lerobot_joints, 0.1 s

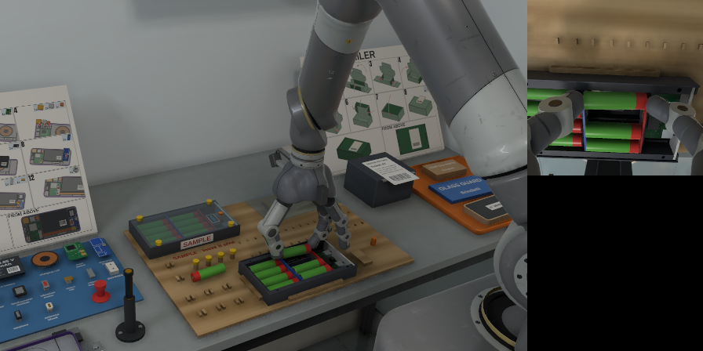R joints -27 37 -31 116 22 41 52, 542 11 54, 0 1 -100, 2 -100 -1, 59, tips 0 -42 176, 30 94 176, 0 41 178, -30 94 176. Torso joints 756. Camera -261 594 720, 75 -47 -47, -49 -87 7
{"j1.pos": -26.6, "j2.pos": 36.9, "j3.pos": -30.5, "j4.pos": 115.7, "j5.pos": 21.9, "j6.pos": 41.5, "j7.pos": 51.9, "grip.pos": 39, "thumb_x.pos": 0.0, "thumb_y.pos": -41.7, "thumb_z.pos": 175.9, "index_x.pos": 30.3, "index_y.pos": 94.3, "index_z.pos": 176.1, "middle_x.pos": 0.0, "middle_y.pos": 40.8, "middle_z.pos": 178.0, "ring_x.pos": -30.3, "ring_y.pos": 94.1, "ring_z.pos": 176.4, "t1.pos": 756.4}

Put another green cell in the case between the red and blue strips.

{"j1.pos": -26.6, "j2.pos": 37.0, "j3.pos": -30.5, "j4.pos": 115.7, "j5.pos": 21.9, "j6.pos": 41.5, "j7.pos": 51.9, "grip.pos": 29, "thumb_x.pos": 0.0, "thumb_y.pos": -38.7, "thumb_z.pos": 174.9, "index_x.pos": 30.3, "index_y.pos": 94.3, "index_z.pos": 176.2, "middle_x.pos": 0.0, "middle_y.pos": 35.8, "middle_z.pos": 177.0, "ring_x.pos": -30.3, "ring_y.pos": 94.0, "ring_z.pos": 176.4, "t1.pos": 756.4}
